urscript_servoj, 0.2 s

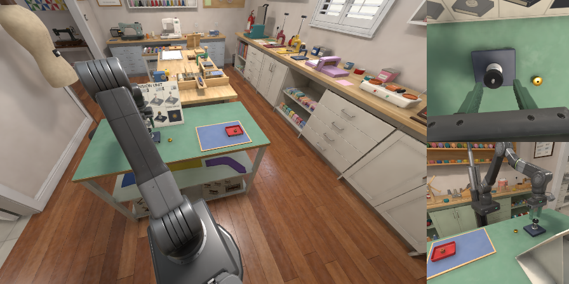R joints -6 52 60 0 68 -162, 690 -4 116, 1 0 -100, -22 -98 0, 52. Torso joints 452. Base. Camera -96 -37 675, 61 -33 -72, -47 -88 0
servoj([-0.0965, 0.8996, 1.0451, 0.0006, 1.1890, -2.8274])
rq_move(134)
set_torso([0.452])
set_base([0.000, 0.000, 0.0000])

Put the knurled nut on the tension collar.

servoj([-0.0419, 0.8368, 1.1246, 0.0003, 1.1735, -2.8238])
rq_move(146)
set_base([0.000, 0.000, 0.0001])
